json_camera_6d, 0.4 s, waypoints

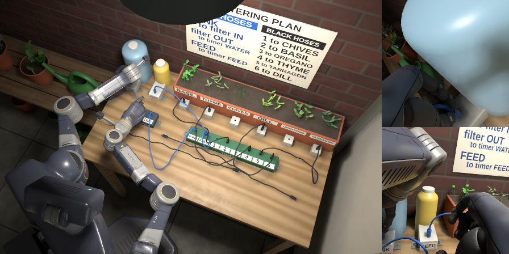R -246 -96 1532, -7 -29 96, 71 -69 -16, 26, tips 16 19 106, 16 75 108, 6 43 74, -10 40 66, -21 39 59. L -297 -230 1701, 11 37 92, 74 59 -32, 0, tips 15 -39 124, 24 -53 125, 6 -50 124, -10 -42 60, -22 -41 54. Base. Camera 2372, -2 -42 -91
{"right": {"position": [-0.246, -0.096, 1.532], "rotation": [-0.701, -0.668, -0.248, 0.710, -0.687, -0.156], "gripper": 0.026, "thumb": [0.016, 0.019, 0.106], "index": [0.016, 0.075, 0.108], "middle": [0.006, 0.043, 0.074], "ring": [-0.010, 0.040, 0.066], "little": [-0.021, 0.039, 0.059]}, "left": {"position": [-0.297, -0.230, 1.701], "rotation": [0.668, -0.716, 0.204, 0.736, 0.594, -0.324], "gripper": 0.000, "thumb": [0.015, -0.039, 0.124], "index": [0.024, -0.053, 0.125], "middle": [0.006, -0.050, 0.124], "ring": [-0.010, -0.042, 0.060], "little": [-0.022, -0.041, 0.054]}, "base": [0.000, 0.000, 0.000]}

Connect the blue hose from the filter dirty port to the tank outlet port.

{"right": {"position": [-0.246, -0.096, 1.533], "rotation": [-0.701, -0.669, -0.247, 0.710, -0.687, -0.155], "gripper": 0.026, "thumb": [0.016, 0.018, 0.106], "index": [0.016, 0.075, 0.107], "middle": [0.006, 0.043, 0.074], "ring": [-0.010, 0.040, 0.066], "little": [-0.021, 0.039, 0.059]}, "left": {"position": [-0.298, -0.225, 1.711], "rotation": [0.667, -0.715, 0.208, 0.737, 0.592, -0.328], "gripper": 0.000, "thumb": [0.015, -0.043, 0.123], "index": [0.023, -0.050, 0.125], "middle": [0.006, -0.051, 0.124], "ring": [-0.010, -0.041, 0.059], "little": [-0.021, -0.040, 0.054]}, "base": [0.000, 0.000, 0.000]}
